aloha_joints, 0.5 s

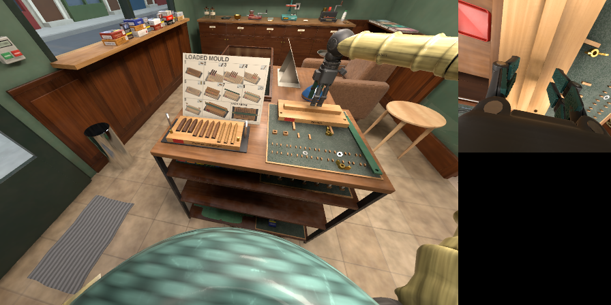R joints 119 39 58 77 114 84 -57, 881 -322 108, 0 -1 -100, -100 6 0, 64. Torso joints 507. Camera 129 10 493, 66 9 -74, 13 -99 0
[2.072, 0.689, 1.012, 1.340, 1.988, 1.460, -0.988, 0.57, 0.507]

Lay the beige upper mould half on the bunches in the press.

[2.059, 0.691, 1.008, 1.345, 1.982, 1.444, -0.985, 0.43, 0.507]
